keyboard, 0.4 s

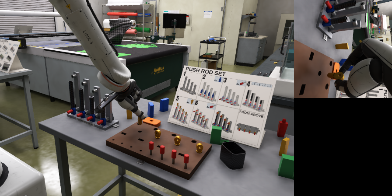R -24 377 870, 58 76 29, -46 0 89, 8, tips 21 45 176, 22 84 178, 9 63 89, -14 60 80, -31 60 72. Base. Camera 462, 1 33 94, 100 -2 0

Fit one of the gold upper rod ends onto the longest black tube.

> a5 r4 x8
